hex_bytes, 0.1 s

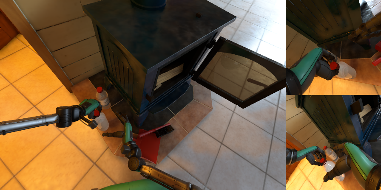R -101 613 181, -85 35 39, 42 1 91, 96, tips 15 -12 123, 21 106 124, 4 106 125, -13 107 122, -28 104 102. L -190 652 248, 2 100 0, -37 0 -93, 24, tips 14 -25 124, 21 -63 126, 4 -66 125, -12 -58 122, -28 -60 109. Camera 978, 7 87 49, 100 -8 0

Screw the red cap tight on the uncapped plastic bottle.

8007FF8008008008000008008008008008008008008008008008008008008008008137FE78480F7FE746E7480B7DA7DA7FF8187E7800800800800800800800800800
